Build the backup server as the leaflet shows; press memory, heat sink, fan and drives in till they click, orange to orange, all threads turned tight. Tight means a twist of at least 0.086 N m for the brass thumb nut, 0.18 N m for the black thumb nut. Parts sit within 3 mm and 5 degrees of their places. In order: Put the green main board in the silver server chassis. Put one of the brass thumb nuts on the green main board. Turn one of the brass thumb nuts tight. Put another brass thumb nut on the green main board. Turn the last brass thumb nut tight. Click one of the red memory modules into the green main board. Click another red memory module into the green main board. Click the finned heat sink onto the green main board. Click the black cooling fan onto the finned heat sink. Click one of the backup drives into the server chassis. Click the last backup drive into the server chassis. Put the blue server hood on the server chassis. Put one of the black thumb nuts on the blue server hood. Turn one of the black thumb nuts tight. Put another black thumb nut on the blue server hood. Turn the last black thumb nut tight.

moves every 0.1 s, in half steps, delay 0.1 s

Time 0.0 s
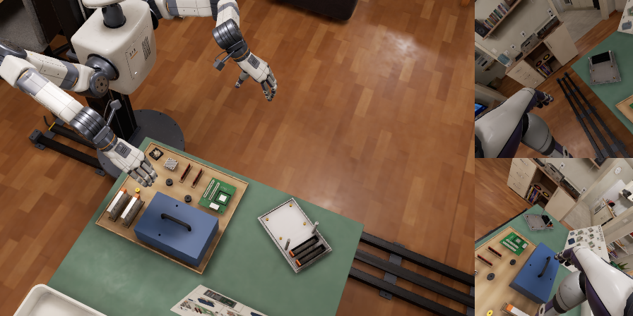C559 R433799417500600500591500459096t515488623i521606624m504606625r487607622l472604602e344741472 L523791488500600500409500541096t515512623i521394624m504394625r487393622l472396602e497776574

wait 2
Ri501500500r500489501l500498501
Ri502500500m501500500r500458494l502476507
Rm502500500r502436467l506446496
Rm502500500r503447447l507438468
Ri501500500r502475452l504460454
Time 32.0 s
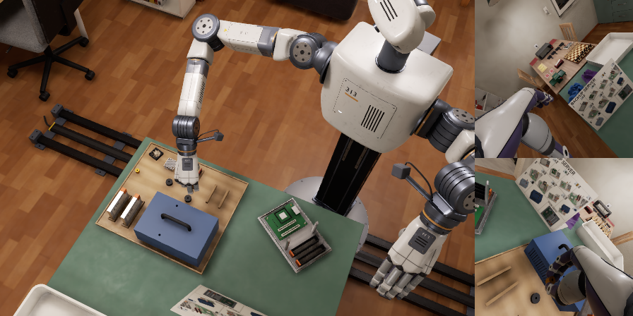C559 R478839423500600500516500401006t515535624i524557625m506556625r490543556l478542551e486764521 L585724322500600500562500578096t515512623i521394624m504394625r487393622l472396602e669722335

R586510478499416498500
R586512478499416498500
R586512478502418499500
R585512481502420499500
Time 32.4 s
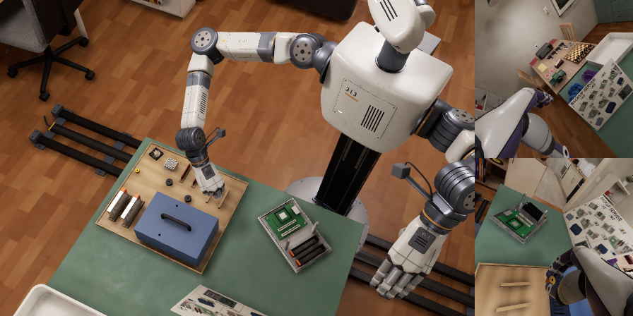C559 R494840420500600500563500422006t515535624i524557625m506556625r490543556l478542551e486770514 L585724322500600500562500578096t515512623i521394624m504394625r487393622l472396602e669722335

R587514480500418500500e495540422
R585516481500418500500e498538416
R584516479500420500500e502536411
R585518481502420499500
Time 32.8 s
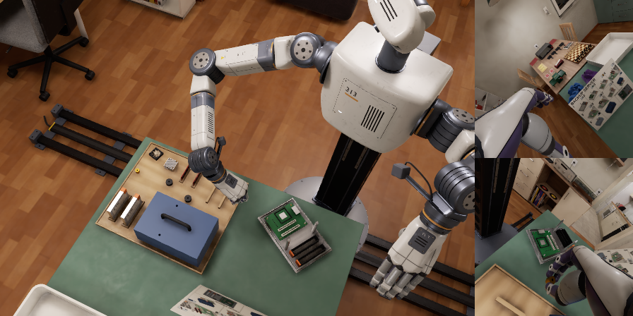C559 R513844416500600500597500477006t515535624i524557625m506556625r490543556l478542551e486781495 L585724322500600500562500578096t515512623i521394624m504394625r487393622l472396602e669722335

R585518481502420499500
R585518481500418500500
R585520481500420500500
R585522481501420502500
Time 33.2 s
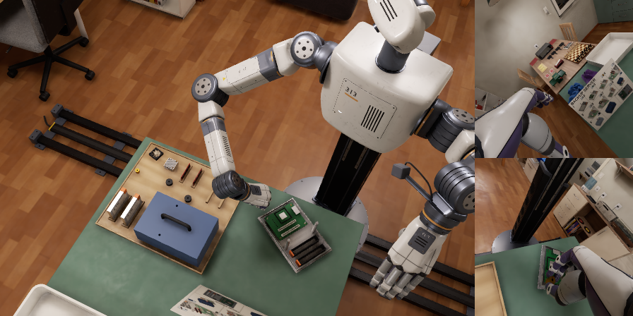C559 R531847412500600500594500534006t515535624i524557625m506556625r490543556l478542551e490788474 L585724322500600500562500578096t515512623i521394624m504394625r487393622l472396602e669722335

R585524481501420502500
R585524481500418500500
R585526481500418500500e556512395
R585526481500420500500e563506395
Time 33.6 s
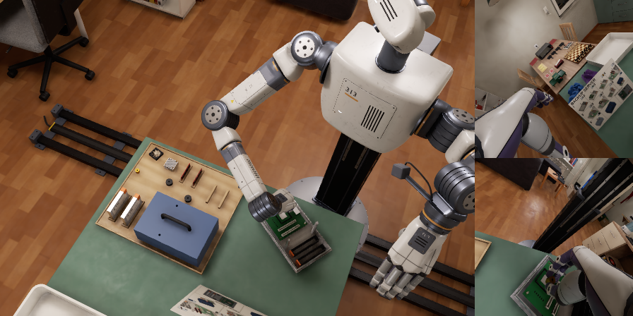C559 R549853409500600500560500580006t515535624i524557625m506556625r490543556l478542551e500792453 L585724322500600500562500578096t515512623i521394624m504394625r487393622l472396602e669722335

R585528481500420500500e565490391
R583532482500422500500e574490400
R568532484500434500500e573498422
R553528490500452500500
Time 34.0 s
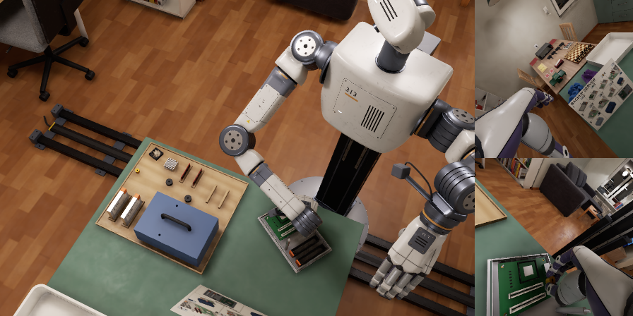C559 R566859405500600500507500600006t515535624i524557625m506556625r490543556l478542551e515791433 L585724322500600500562500578096t515512623i521394624m504394625r487393622l472396602e669722335

R532520494500470500500
hold
hold
hold
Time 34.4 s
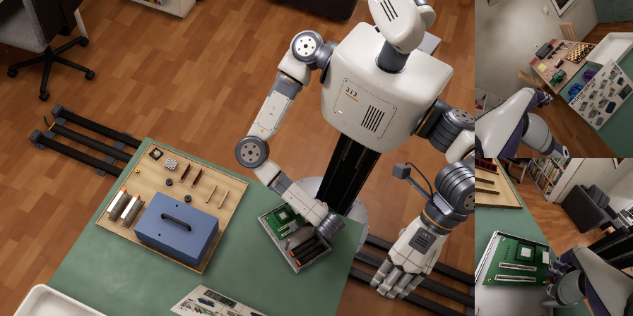C559 R571862404499600500489500599006t515535624i524557625m506556625r490543556l478542551e521792430 L585724322500600500562500578096t515512623i521394624m504394625r487393622l472396602e669722335

hold
R498508501503500498500
R496514500507500493500t499515495
R497516499
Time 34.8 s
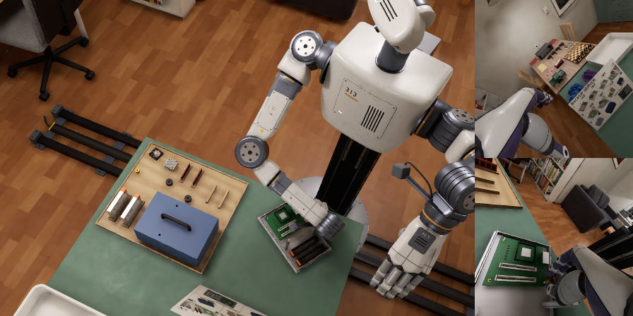C559 R571863404500600502489499599006t515535624i524557625m506556625r490543556l478542551e521793430 L585724322500600500562500578096t515512623i521394624m504394625r487393622l472396602e669722335

R499514498502506499500
R500510500500538500500
R498504501500568500500
R498502501500554500500
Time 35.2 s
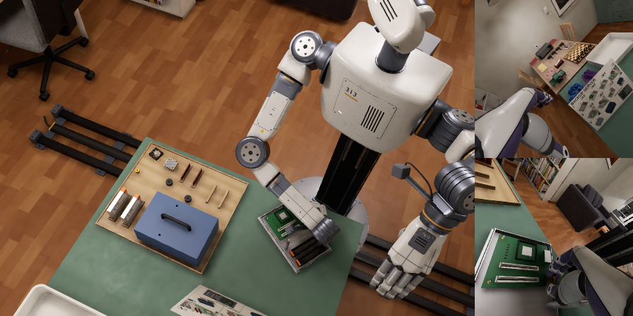C559 R571866404502600503499497600006t514535624i524556625m506556625r490543556l478542551e521794432 L585724322500600500562500578096t515512623i521394624m504394625r487393622l472396602e669722335

R500500500500524500500
Rt503515495i499494498
hold
R500502500
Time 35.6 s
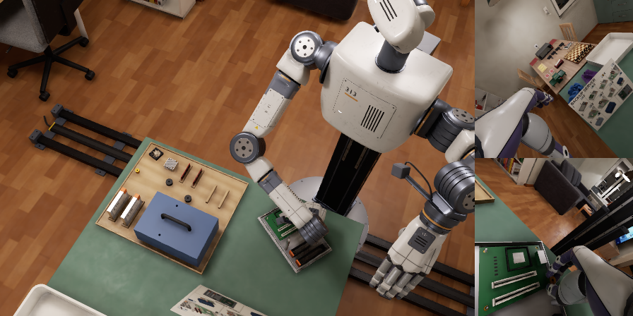C559 R571865404503600503523497597006t513535624i524556625m506556625r490543556l478542551e518796436 L585724322500600500562500578096t515512623i521394624m504394625r487393622l472396602e669722335

R500502500498500501500t501508498i499496499m500496498
R500500500496500505500t499500500i499500500m500500501
R502500499494500506500t499498500i500502500m500502500
R502500499496500505500t499496500i500504500m500504500
